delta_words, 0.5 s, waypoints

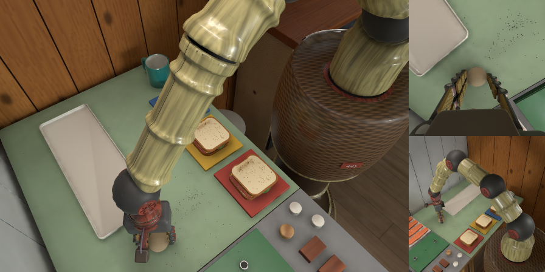R -119 738 223, 0 100 0, 100 0 5, 52. Base. Camera 759, 0 80 59, 100 0 0

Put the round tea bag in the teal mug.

R left 4 up 46 away 44 tipaway 0 close 1 B500500500
